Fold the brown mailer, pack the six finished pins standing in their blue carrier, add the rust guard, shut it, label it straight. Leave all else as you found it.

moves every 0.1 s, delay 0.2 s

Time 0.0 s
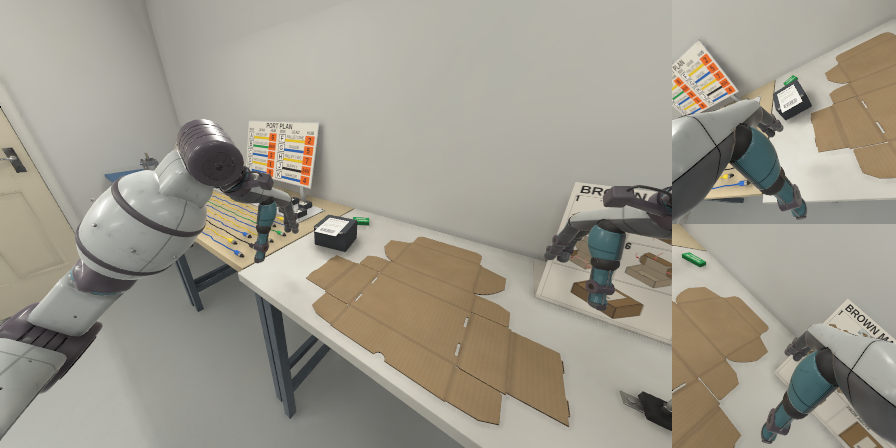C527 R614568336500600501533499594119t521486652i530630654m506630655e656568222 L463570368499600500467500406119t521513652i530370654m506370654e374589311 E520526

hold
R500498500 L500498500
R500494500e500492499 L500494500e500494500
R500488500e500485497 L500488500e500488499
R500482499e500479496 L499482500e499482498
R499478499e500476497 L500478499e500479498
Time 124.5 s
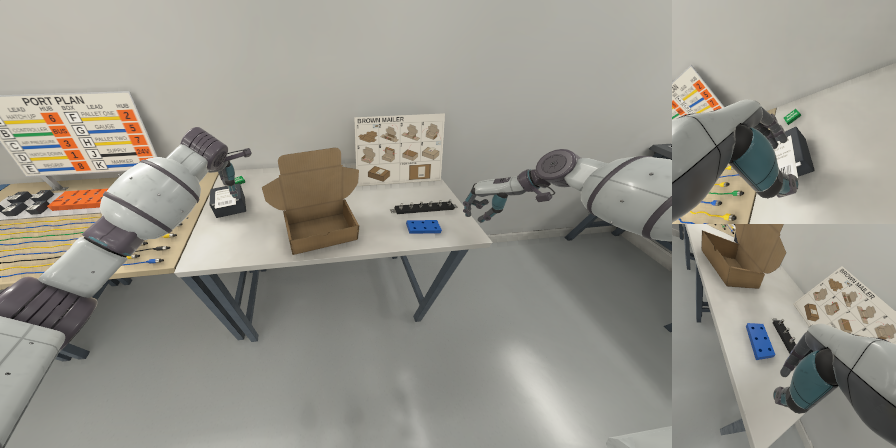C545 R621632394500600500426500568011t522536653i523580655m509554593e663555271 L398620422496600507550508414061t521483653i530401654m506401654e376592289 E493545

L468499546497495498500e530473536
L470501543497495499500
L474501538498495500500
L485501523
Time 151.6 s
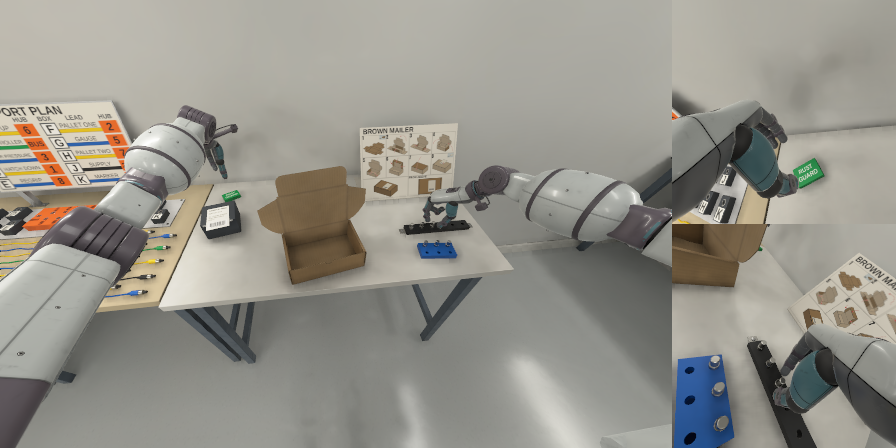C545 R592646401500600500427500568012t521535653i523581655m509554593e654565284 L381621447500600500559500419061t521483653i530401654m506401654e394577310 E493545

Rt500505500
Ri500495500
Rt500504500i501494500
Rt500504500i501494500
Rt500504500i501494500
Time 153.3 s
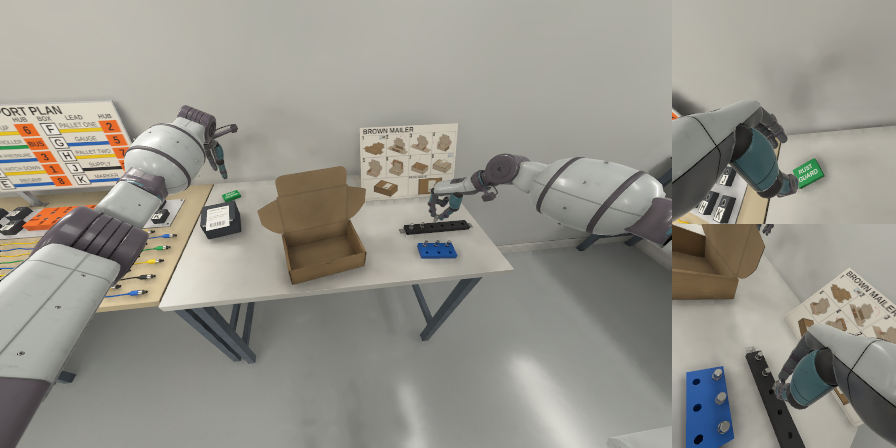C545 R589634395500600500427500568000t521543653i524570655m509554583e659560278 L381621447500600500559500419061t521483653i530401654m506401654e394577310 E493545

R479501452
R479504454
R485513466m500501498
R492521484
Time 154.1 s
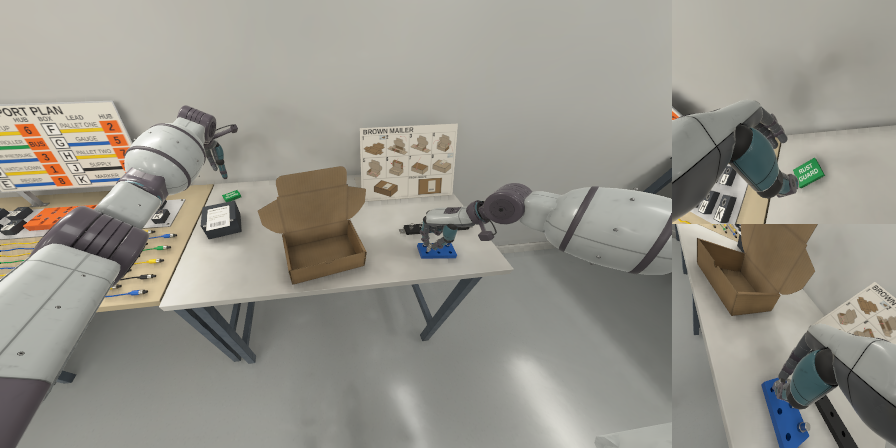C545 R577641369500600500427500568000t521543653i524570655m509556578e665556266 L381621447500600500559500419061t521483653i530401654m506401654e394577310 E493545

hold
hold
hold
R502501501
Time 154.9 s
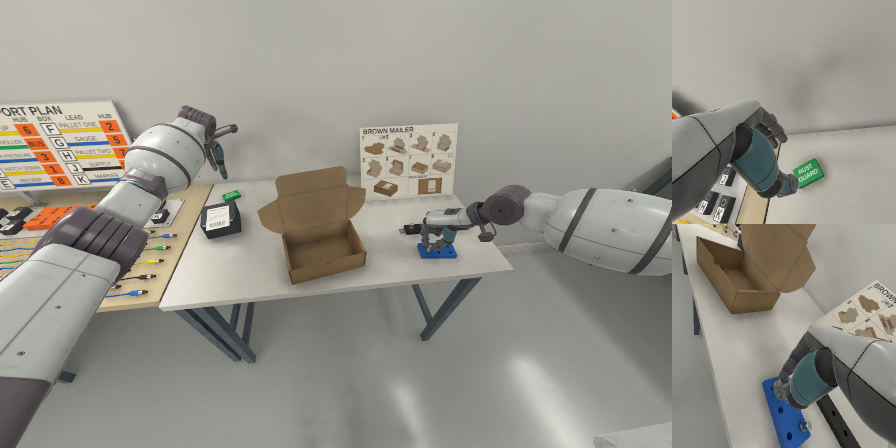C545 R578641369500600500427500568000t521543653i524570655m509556578e665556266 L381621447500600500559500419061t521483653i530401654m506401654e394577310 E493545

R500503500
R500503500
R500503500
R500504500
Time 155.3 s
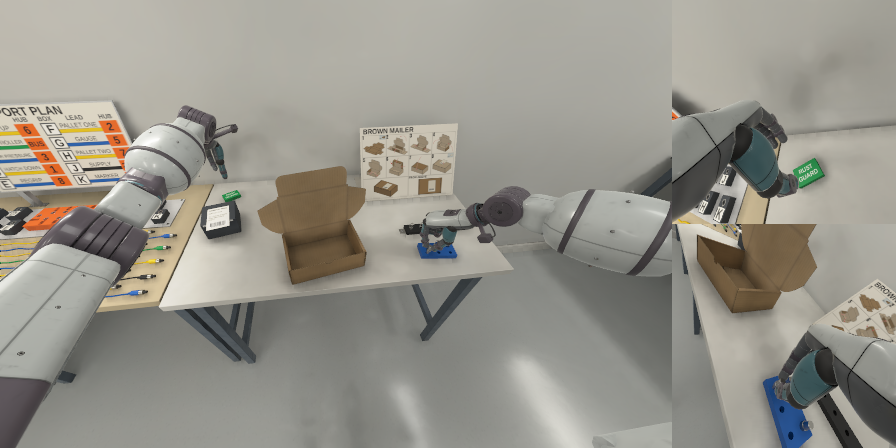C545 R578643369500600500427500568000t521543653i524570655m509556578e665556267 L381621447500600500559500419061t521483653i530401654m506401654e394577310 E493545

R500505500
R500505500
R500504500
R500503499t503513496
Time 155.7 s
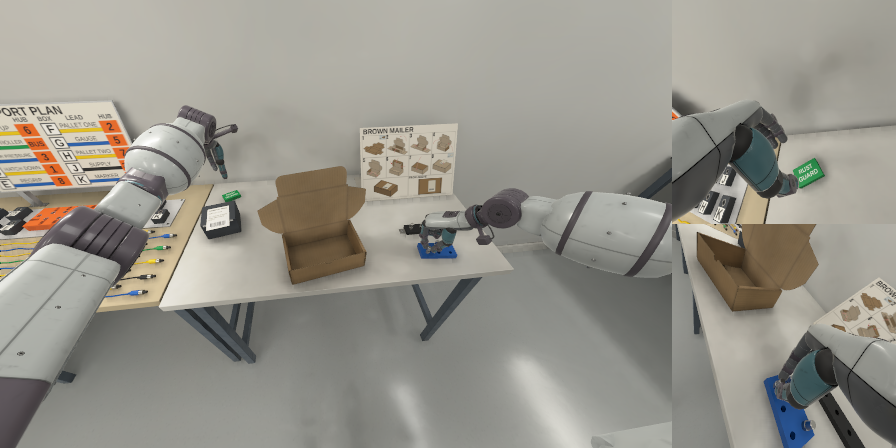C545 R578644369500600500427500568000t521543653i524570655m509556578e665557267 L381621447500600500559500419061t521483653i530401654m506401654e394577310 E493545

hold
R500500500
hold
Rt502508498i501492498
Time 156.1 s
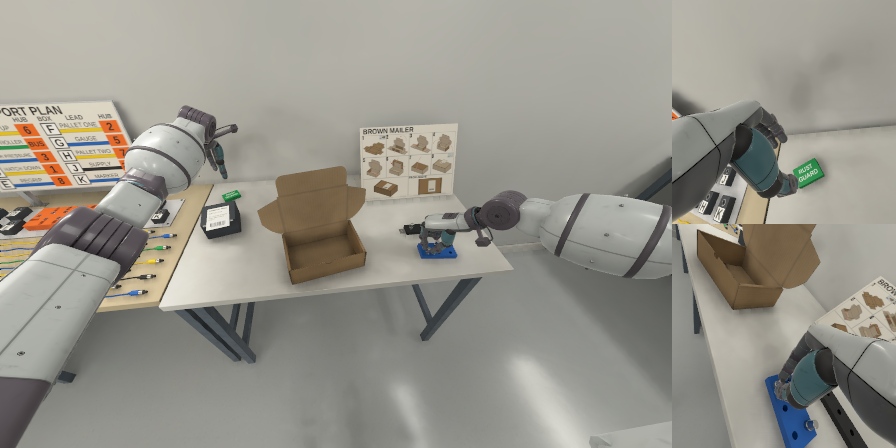C545 R578645369500600500427500568000t521543653i524570655m509556578e665557267 L381621447500600500559500419061t521483653i530401654m506401654e394577310 E493545

Rt500501500i500499500
Rt500499500i500501500
hold
Rt500499500
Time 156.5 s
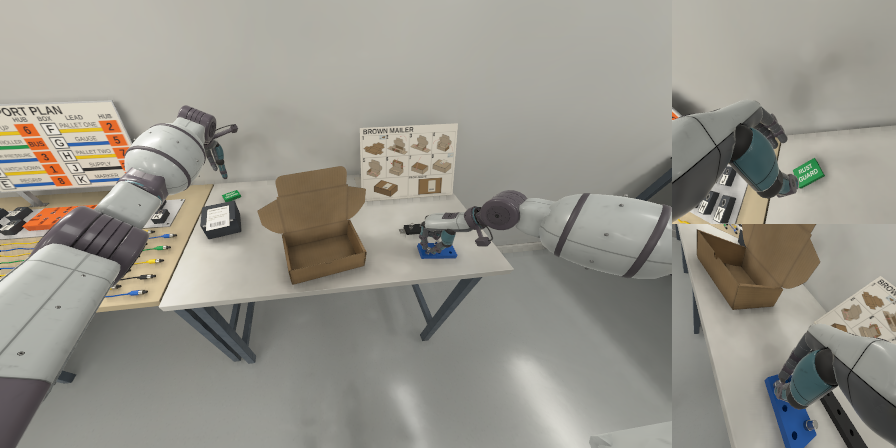C545 R578645369500600500427500568001t521542653i524571655m509556578e665557267 L381621447500600500559500419061t521483653i530401654m506401654e394577310 E493545

Ri500501500
Rt500496500i499504500
Rt501494500i499508499m500500502
Rt500495500i499506499m500499509
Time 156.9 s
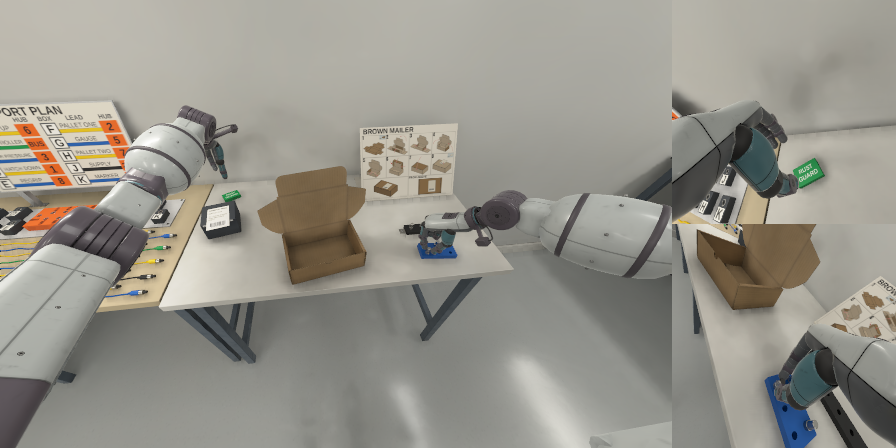C545 R578645369500600500427500568003t521541653i524572655m509556578e665557267 L381621447500600500559500419061t521483653i530401654m506401654e394577310 E493545

Rt500498500m500499506
R500495501t500499500i500503500m500499509
R501482505m500500507
R502476515m500500506
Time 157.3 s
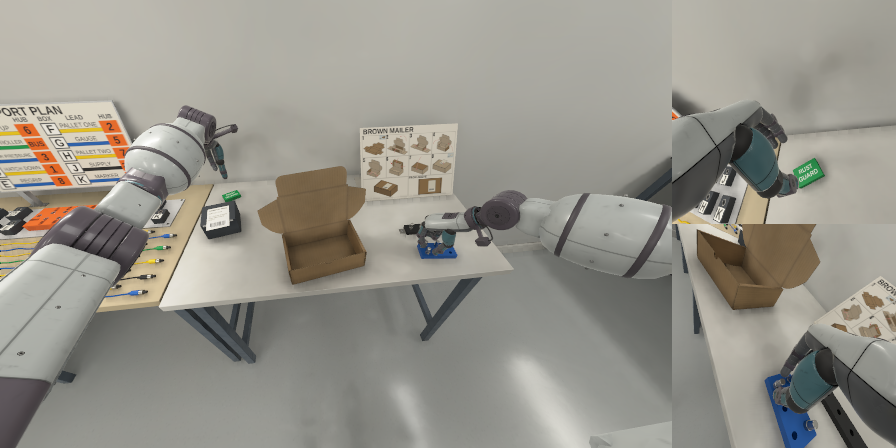C545 R578645369500600500427500568011t521536653i523579654m509554585e665557267 L381621447500600500559500419061t521483653i530401654m506401654e394577310 E493545

R504483533
R505495548m500500502e485510531
R506501556e481512537
R506503554
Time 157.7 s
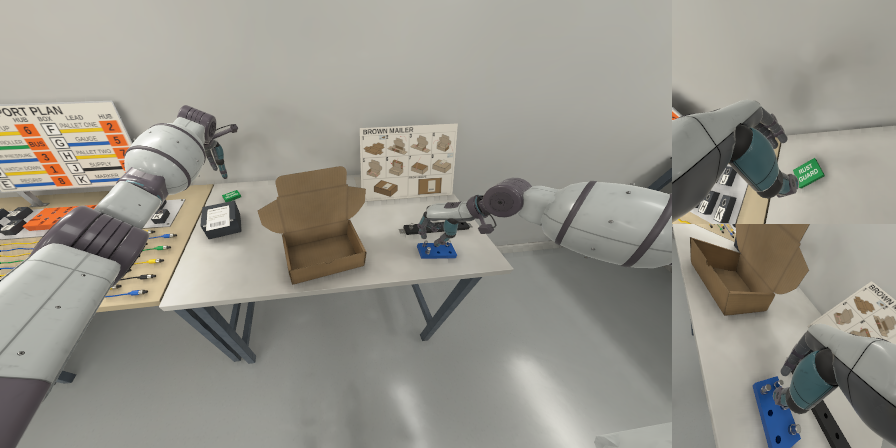C545 R579638376500600500427500568012t521535653i523581654m509554592e664557270 L381621447500600500559500419061t521483653i530401654m506401654e394577311 E493545

R505508543
R504514529
R503519514
R501519504
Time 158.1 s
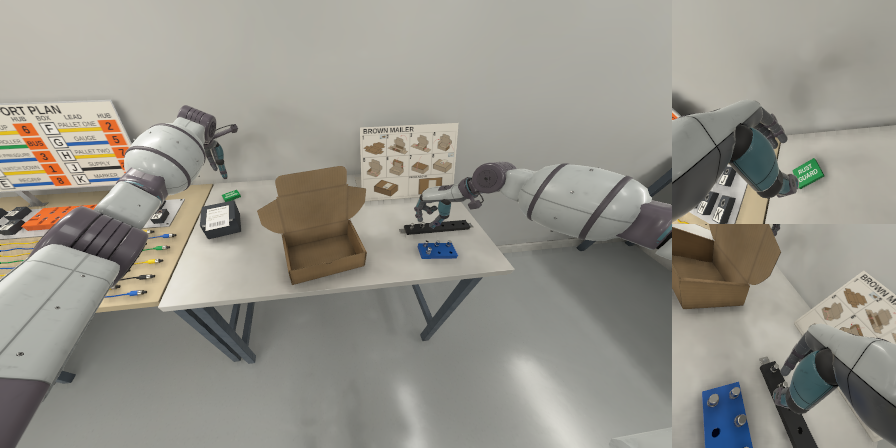C545 R581640397499600499427500568012t521535653i523581654m509554593e654564285 L381621446500600500559500419061t521483653i530401654m506401654e394576310 E493545

R500511500
hold
R500500499
Rt500502500i500499500
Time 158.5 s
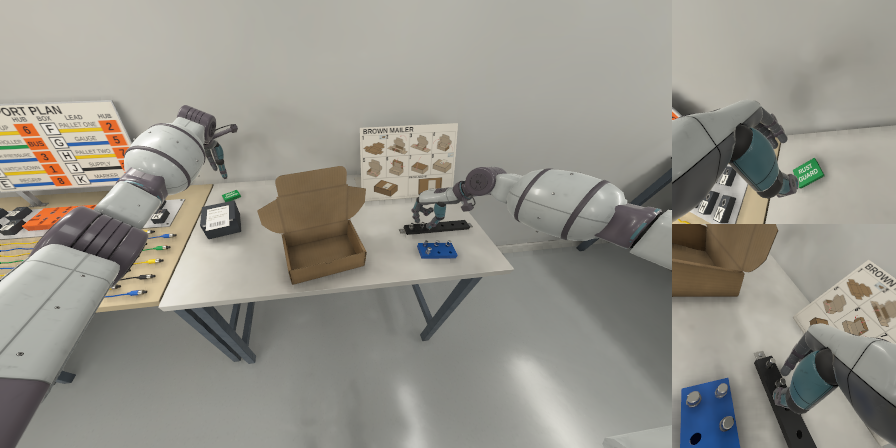C545 R581646400500600500427500568012t521535653i523581654m509554593e653566286 L381621447500600500559500419061t521483653i530401654m506401654e394577310 E493545

Rt500504500i500497500
hold
Rt500504500i500497500
Rt500503500i500497500
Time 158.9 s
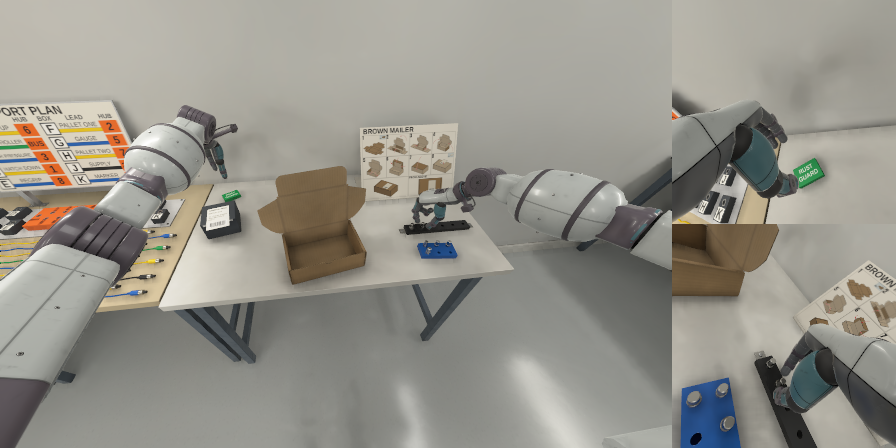C545 R581646400500600500427500568009t521538653i524579654m509554593e653566286 L381621447500600500559500419061t521483653i530401654m506401654e394577310 E493545

Rt500503500i500497500
Rt500503500i501497500
Rt500503500i501497500
Rt499503500i500497500
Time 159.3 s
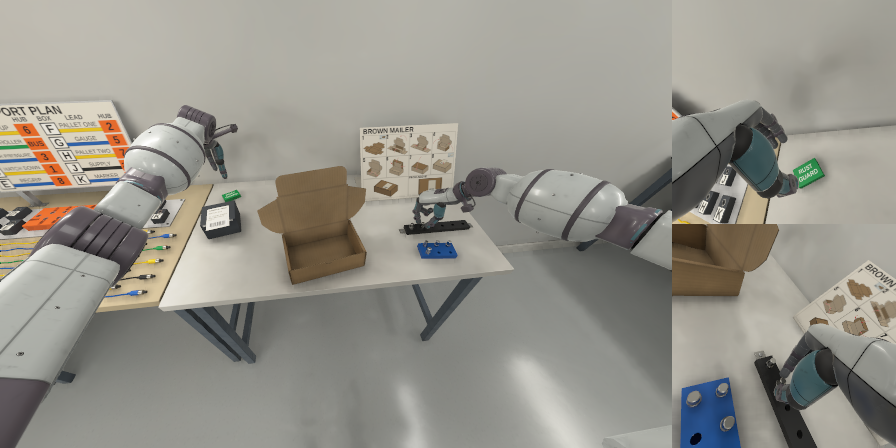C545 R581646399500600500427500568002t522542653i524575655m509554593e653566286 L381621447500600500559500419061t521483653i530401654m506401654e394577310 E493545

Rt500504500i500497500
Rt500501500i499500500
Rt501506498i501495498m500500498
Rt501511496i502489496m500499496
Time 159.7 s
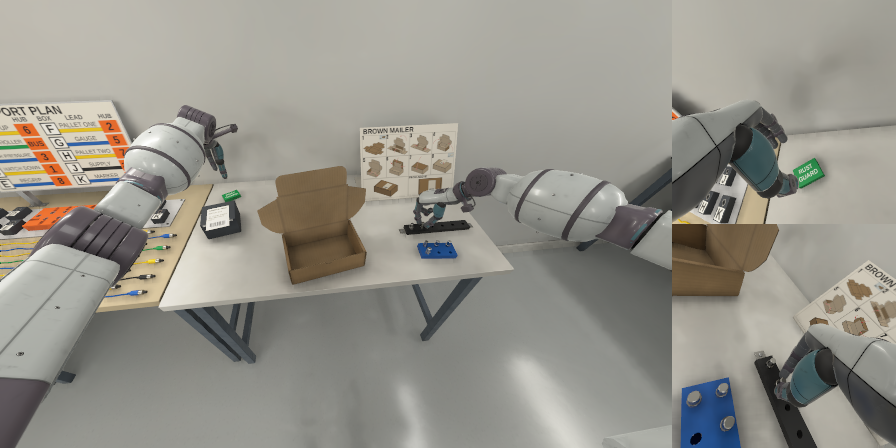C545 R581646399500600500427500568000t521544653i524574655m509554593e653566286 L381621447500600500559500419061t521483653i530401654m506401654e394577310 E493545

Rt501512496i502487496
R500496501t501512496m500500496
R500488500m500500496
R501478497m500500496
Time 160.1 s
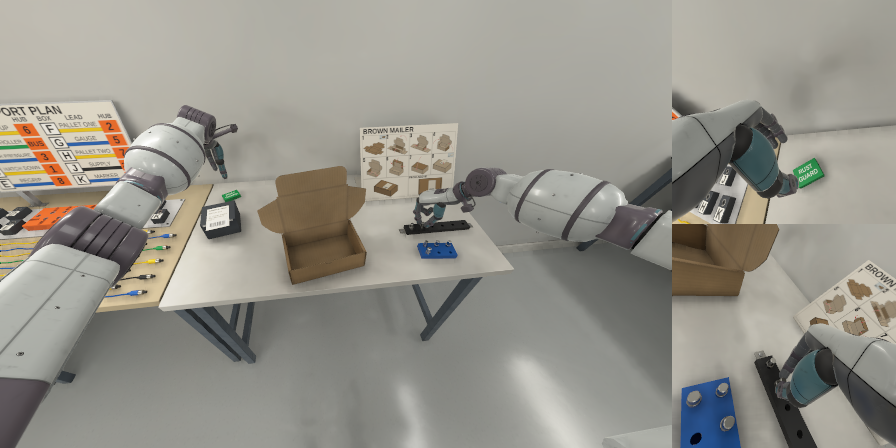C545 R581645399500600500427500568000t521545653i524572654m509553589e653566286 L381621447500600500559500419061t521483653i530401654m506401654e394577310 E493545

R502470488m500500496
R505471475e516481479
R509483458t503511497m500500496e522479466
R511494446
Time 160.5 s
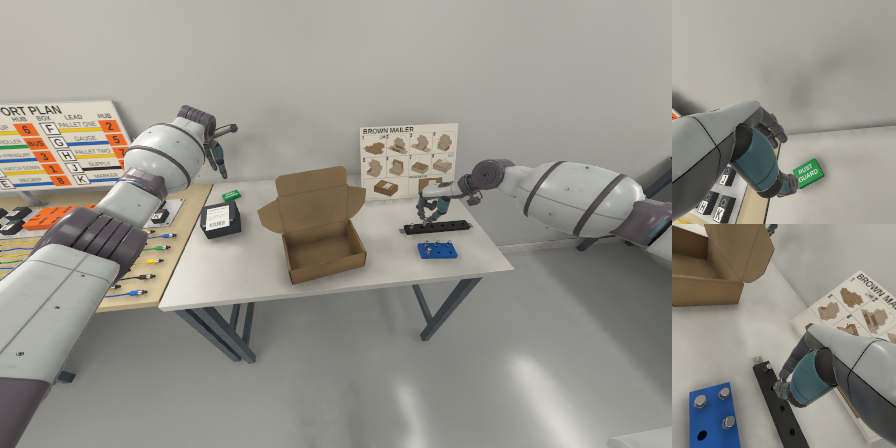C545 R582635395500600500427500568000t520546652i524572654m509554584e657561281 L381621446500600500559500419061t521483653i530401654m506401654e394577310 E493545

R511500440m500501497
R510506448
R507518466
R503524484t503512496m500501498
